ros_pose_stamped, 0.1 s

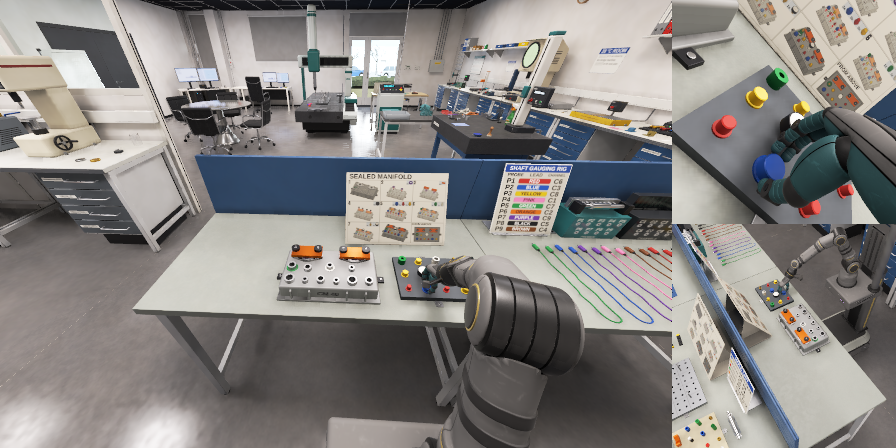R 519 -117 39, 0 0 -100, 100 1 0, 28, tips 13 18 104, 20 58 106, 6 59 105. Base. Camera 27 163 639, 81 4 -59, 5 -100 0
pose: {position: {x: 0.5192, y: -0.1171, z: 0.0390}, orientation: {x: 0.705, y: 0.710, z: 0.000, w: 0.002}}
gripper: {position: 0.0283}
thumb: {thumb_x: 0.0128, thumb_y: 0.0179, thumb_z: 0.1042}
index: {index_x: 0.0205, index_y: 0.0584, index_z: 0.1056}
middle: {middle_x: 0.0055, middle_y: 0.0593, middle_z: 0.1052}
base: {forward: 0.0000, left: 0.0000, turn_left: 0.000}

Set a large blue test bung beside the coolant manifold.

pose: {position: {x: 0.5190, y: -0.1169, z: 0.0342}, orientation: {x: 0.705, y: 0.709, z: 0.001, w: 0.002}}
gripper: {position: 0.0208}
thumb: {thumb_x: 0.0128, thumb_y: 0.0208, thumb_z: 0.1042}
index: {index_x: 0.0205, index_y: 0.0524, index_z: 0.1056}
middle: {middle_x: 0.0055, middle_y: 0.0543, middle_z: 0.1052}
base: {forward: 0.0000, left: -0.0001, turn_left: 0.000}
